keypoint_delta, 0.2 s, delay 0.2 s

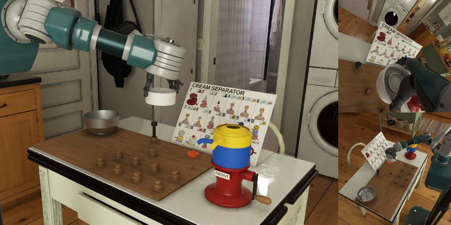R -37 285 1289, 0 100 -1, 89 0 46, 96, tips -4 -13 118, 24 110 118, 3 114 118, -16 112 115, -31 125 83. Camera 1329, 0 27 96, 100 -2 0

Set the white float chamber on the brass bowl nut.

R564477421499500515504500481t500520505i498491502m500492502r502489503l500500500
